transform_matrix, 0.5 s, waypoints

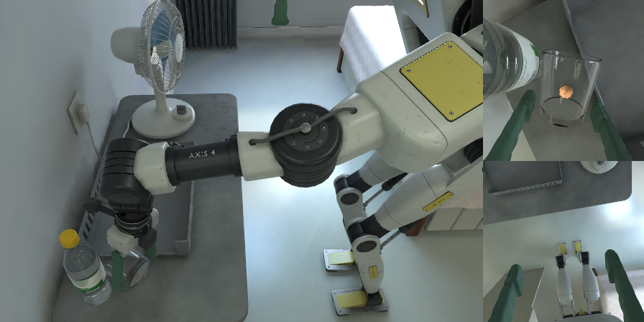R 433 24 470, 0 0 -100, 0 -100 0, 124. L 755 389 50, 16 3 -99, -52 -84 -11, 86. Camera 543 843 801, -3 -72 -69, -100 4 0
right matrix: 1.000 0.000 0.002 0.433 0.000 -1.000 -0.001 0.024 0.002 0.001 -1.000 0.470; gripper: 0.124
left matrix: 0.836 -0.523 0.165 0.755 -0.535 -0.845 0.031 0.389 0.123 -0.114 -0.986 0.050; gripper: 0.086

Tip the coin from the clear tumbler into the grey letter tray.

right matrix: 1.000 0.000 0.002 0.433 0.000 -1.000 0.000 0.023 0.002 0.000 -1.000 0.470
left matrix: 0.837 -0.522 0.168 0.764 -0.534 -0.845 0.035 0.384 0.123 -0.119 -0.985 0.042
